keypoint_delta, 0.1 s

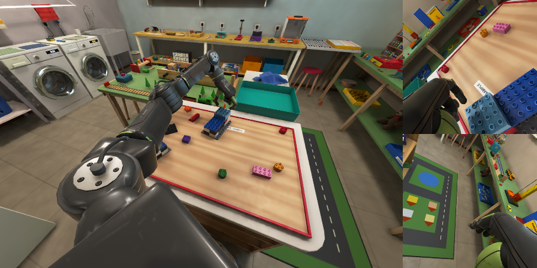R 567 232 -169, 0 100 0, 70 0 71, 96, tips 15 -12 123, 21 106 124, 4 106 125, -13 107 122, -28 104 102. L 113 387 575, -1 100 0, -83 -1 56, 40, tips 16 -9 114, 15 -83 111, 6 -45 63, -10 -43 56, -22 -41 51. Base. Head 44 45. Camera 486, 0 71 70, 100 0 0

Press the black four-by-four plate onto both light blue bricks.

R499500498501500501501500501 L458476490501500490501500510t499497496i500502499m500501506r500502505l500502505 B500500500
